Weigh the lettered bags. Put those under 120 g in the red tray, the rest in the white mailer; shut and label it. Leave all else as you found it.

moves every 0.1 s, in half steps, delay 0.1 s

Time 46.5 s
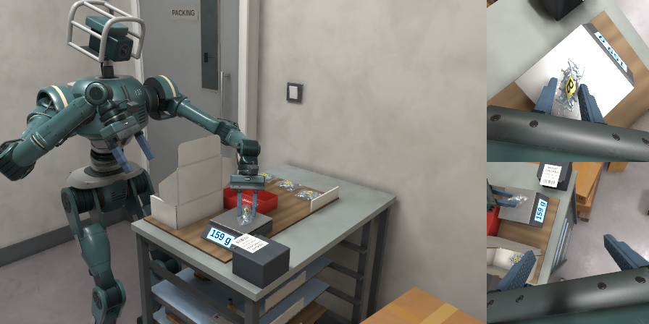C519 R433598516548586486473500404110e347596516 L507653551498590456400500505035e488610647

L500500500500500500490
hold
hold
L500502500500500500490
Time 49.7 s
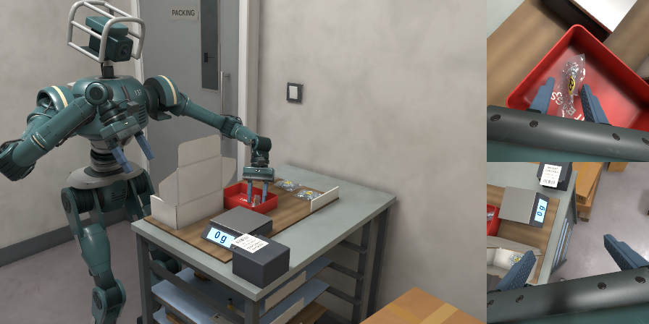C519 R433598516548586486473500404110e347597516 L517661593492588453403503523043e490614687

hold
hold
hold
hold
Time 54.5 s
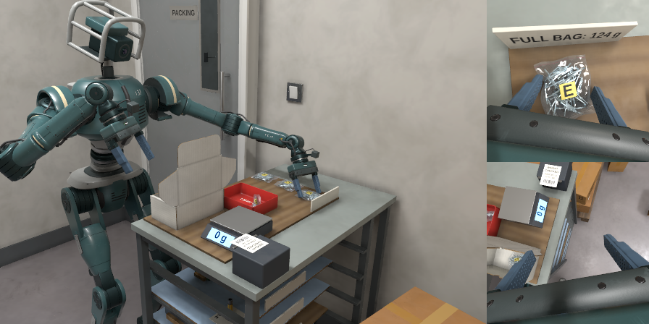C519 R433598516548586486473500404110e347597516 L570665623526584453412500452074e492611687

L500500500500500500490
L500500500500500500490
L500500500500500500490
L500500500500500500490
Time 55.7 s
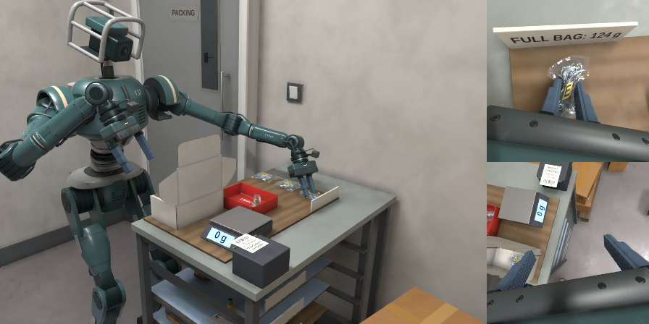C519 R433598516548586486473500404110e347597516 L570665623526584453413500452019e492611687

L500500500500500500491
L500502500500500500493
L500502500500500500494
hold
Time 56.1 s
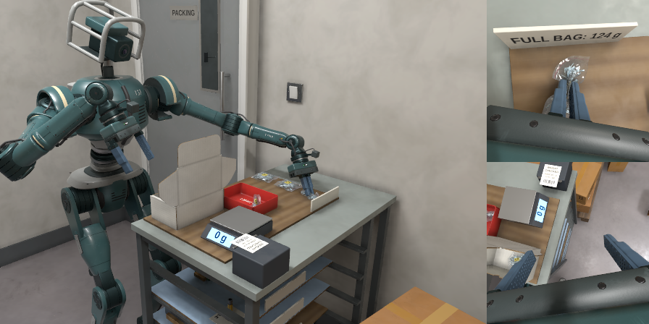C519 R433598516548586486473500404110e347597516 L570665623526584453413500451006e492610687

hold
hold
hold
L500502500500500500490
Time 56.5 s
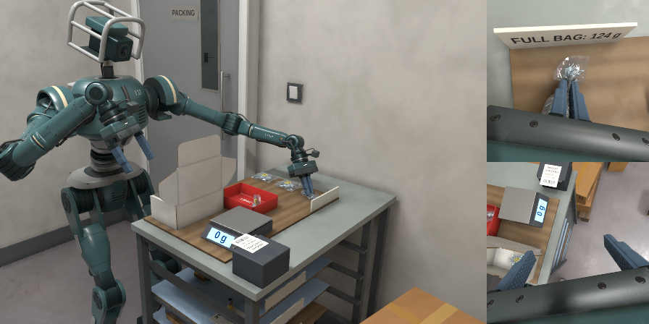C519 R433598516548586486473500404110e347597516 L570665623526584453413500451006e492610687

hold
hold
L496500498
L484482484501504502500
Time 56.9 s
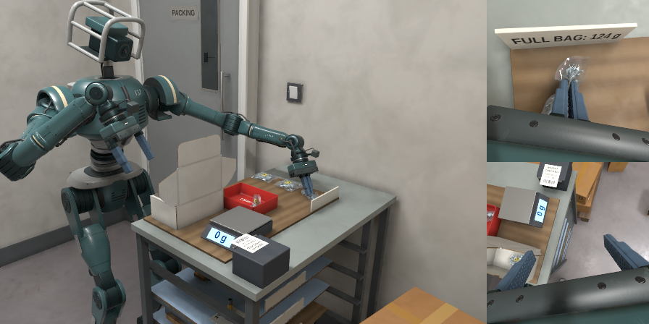C519 R433598516548586486473500404110e347597516 L570664623527584452413500451004e492610687

L466460466499510503500
L450442446498520504500
L438438434494528506500
L433440425494534506500
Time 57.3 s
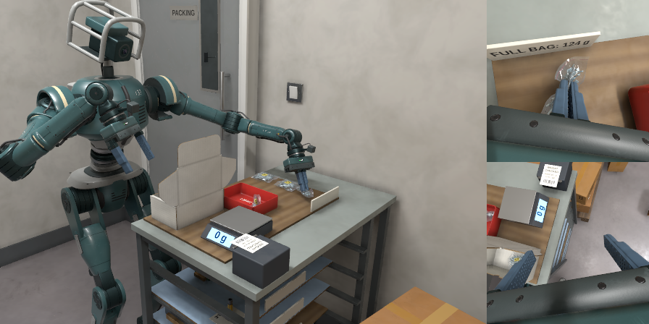C519 R433598516548586486473500404110e347597515 L562656614520584450408498461004e492609689

L433442421494536506500
L436448417496538505500
L437454416497538502500
L436466414497536499500
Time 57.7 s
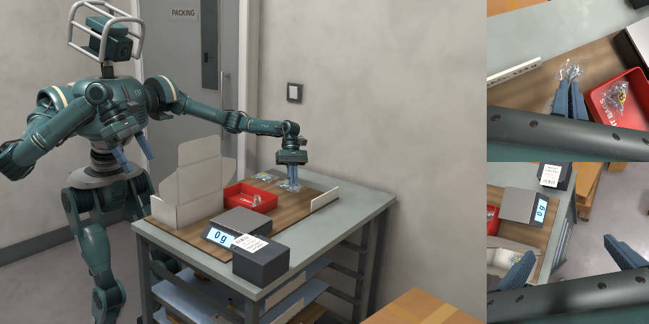C519 R433598516548586486473500404110e347596515 L548644597502583444401493486004e494607682

L434476414501534497500
L431486413502532496500
L429494414502532496500
L428504417504530495500
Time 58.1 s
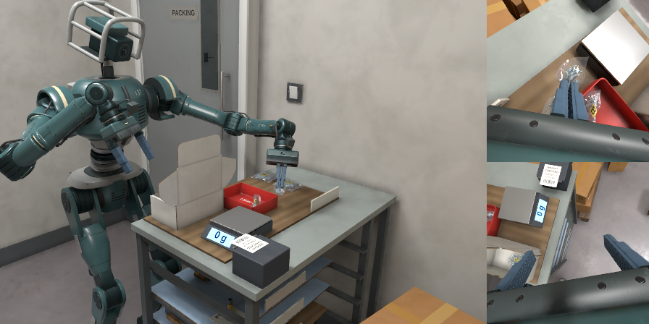C519 R433598516548586486473500404110e347596516 L534640579489583445401495511004e495606669

L428510419506526494500
L427518422508524493500
L430520423508522491500
L437524432509518492500
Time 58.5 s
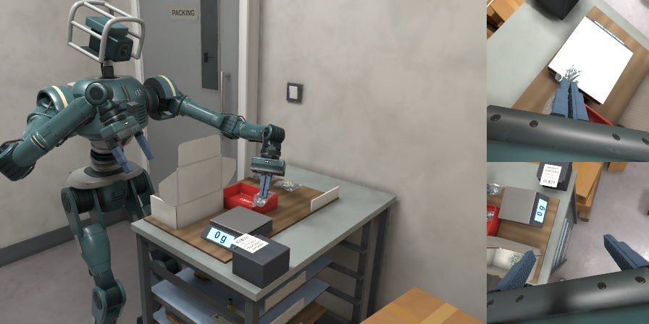C519 R433598516548586486473500404110e347596516 L519643562483586452405498531004e492605655

L449526444508514493500
L465530460
L480528474502502499540
L490518487500500500540
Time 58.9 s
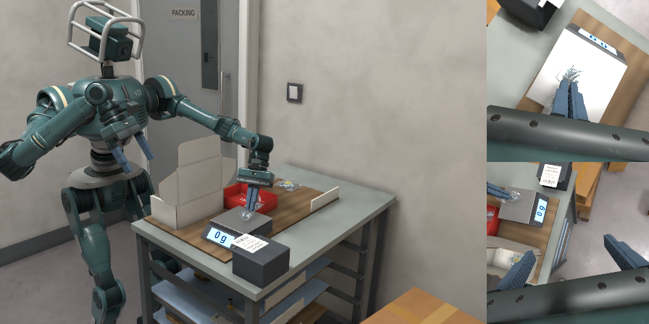C519 R433598516548586486473500404110e347596515 L509649551483589458408500538003e488605642

L497506495500500500540
L500500500500500500540
L501500502500500500539
hold
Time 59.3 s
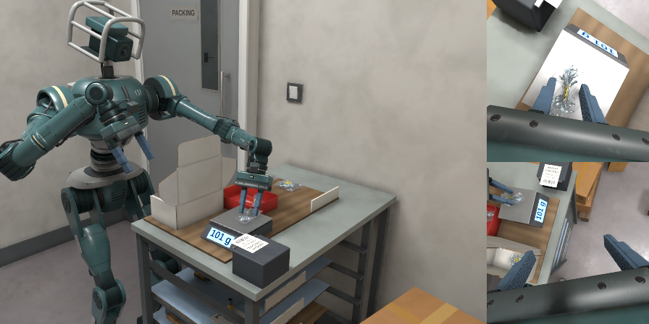C519 R433598516548586486473500404110e347596516 L508650549482589458408500539043e487606641

hold
hold
hold
hold
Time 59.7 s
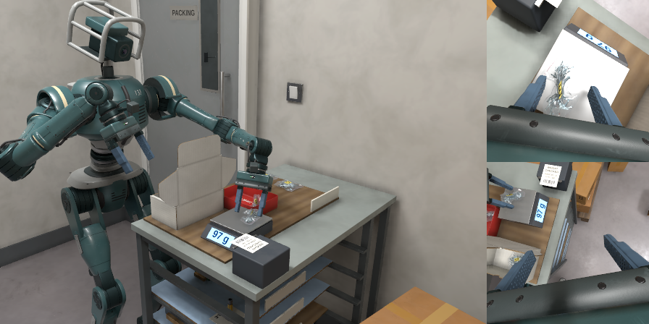C519 R433598516548586486473500404110e347597516 L508650550482589458408500538068e487606641

hold
hold
hold
hold
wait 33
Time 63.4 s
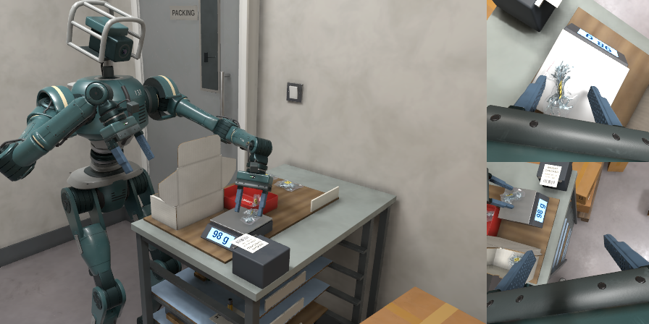C519 R433598516548586486473500404110e347597516 L508650550482589458408500538068e487606641

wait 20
L500508500
L500512500500500500460
L500510500500500500460
L500504500500500500460
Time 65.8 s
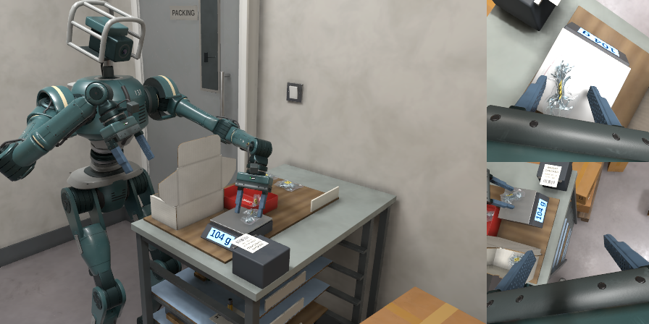C519 R433598516548586486473500404110e347597516 L508652550482589458408500538062e487606641

L500502500500500500460
L500502500500500500460
L500500500500500500490
L500500500500500500490
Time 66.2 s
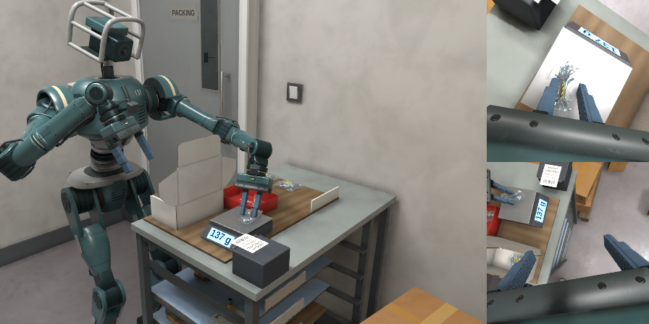C519 R433598516548586486473500404110e347597516 L508652550483589458408500538026e487606641

L500500500500500500490
L500500500500500500490
L500500500500500500492
L500500500500500500492
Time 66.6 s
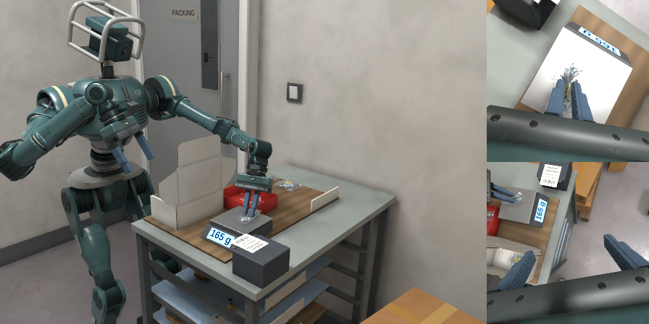C519 R433598516548586486473500404110e347597516 L508652550483589458408500538015e487606641

L500500500500500500495
hold
hold
hold
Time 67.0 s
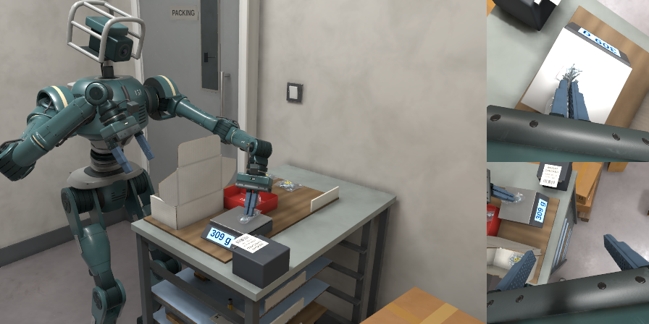C519 R433598516548586486473500404110e347596516 L508652550483589458408500538005e487606641

hold
L500502500500500500490
hold
L500500504
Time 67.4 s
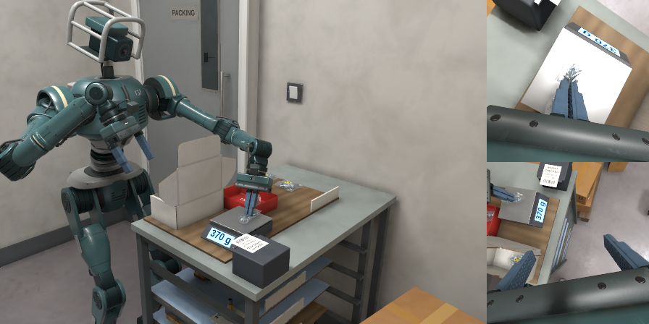C519 R433598516548586486473500404110e347597516 L508652549483589458408500538003e487606641

L504480519499500503500
L510456541497500506500
L519442568493498508500e527504570
L522442589491496512500
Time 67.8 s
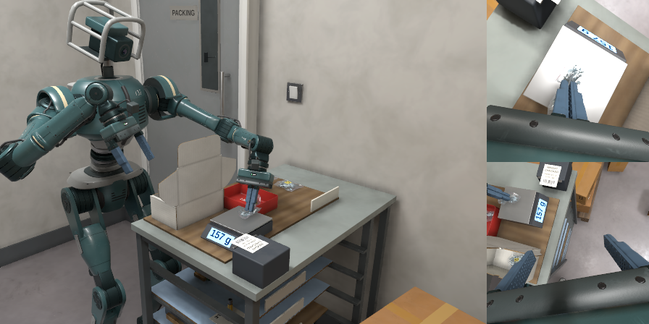C519 R433598516548587486473500404110e347597515 L509647554481588457408499538002e489606646

L523454603490494515500
L519466605494490513500
L515480609499484510500
L507492612501478506500
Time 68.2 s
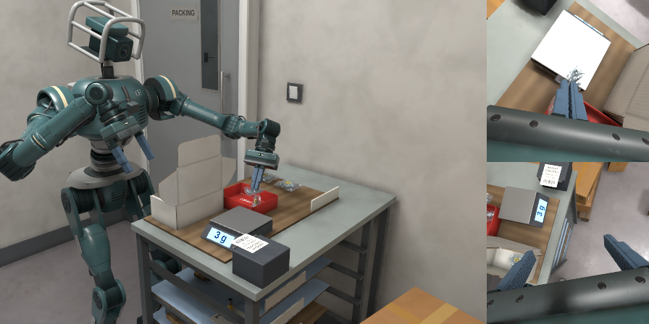C519 R433598516548586486473500404110e347597516 L514638574476584450406493533002e494608667

L494512610505474501500
L481530602508470498500
L465554576510468494500
L455572547511468491500
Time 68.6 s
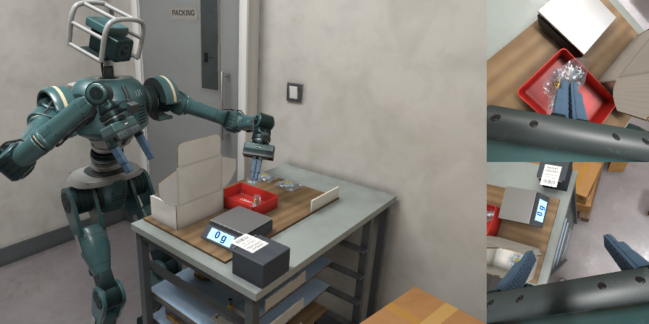C519 R433598516548586486473500404110e347597515 L513639597485585449401492515002e492607692

L451580519513470490500
L458572504510474489500
L468558498506484494500
L480544498501494497540
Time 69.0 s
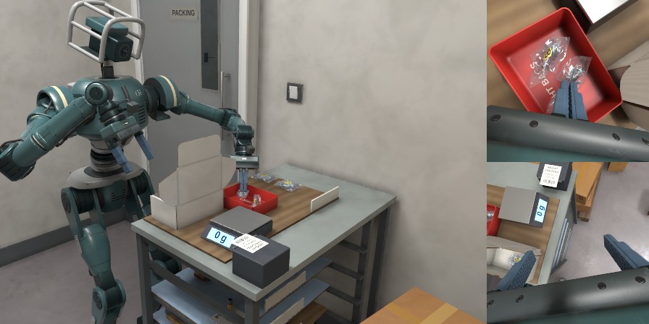C519 R433598516548586486473500404110e347597515 L504655603503589455400499492002e488609701

L490524499
hold
hold
hold
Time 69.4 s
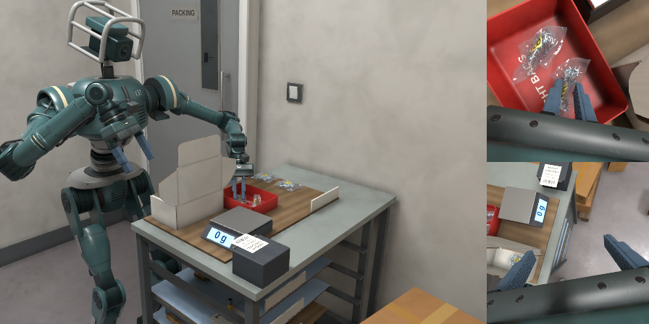C519 R433598516548586486473500404110e347597515 L501661603505590456401501490025e487612701

hold
hold
hold
hold
